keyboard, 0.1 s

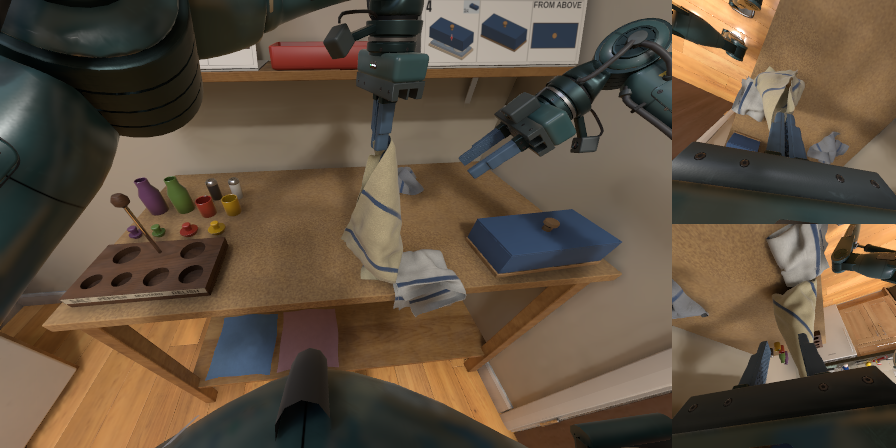R 251 190 383, -64 76 6, -9 1 -100, 40. L 73 145 375, 0 100 -1, -34 1 94, 2. Base. Head -6 41. Camera 477, 0 66 75, 100 0 0

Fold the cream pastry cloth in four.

L> x2
